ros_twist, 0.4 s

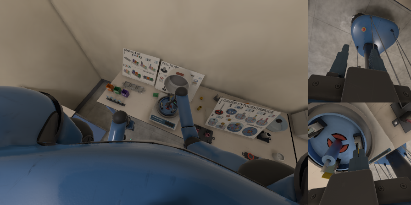R 488 -84 181, 0 -1 -100, -66 -75 0, 0. L 236 223 221, 0 0 -100, 6 -100 0, 44. Base. Camera 93 13 954, 46 10 -88, 20 -98 0

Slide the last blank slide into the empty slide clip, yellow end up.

right_twist: {linear: {x: 0.000, y: 0.000, z: -0.024}, angular: {x: 0.00, y: 0.00, z: 0.00}}
right_gripper: {position: 0.000}
left_twist: {linear: {x: 0.000, y: 0.000, z: 0.000}, angular: {x: 0.00, y: 0.00, z: 0.00}}
left_gripper: {position: 0.044}
cmd_vel: {linear: {x: 0.000, y: 0.000}, angular: {z: 0.000}}
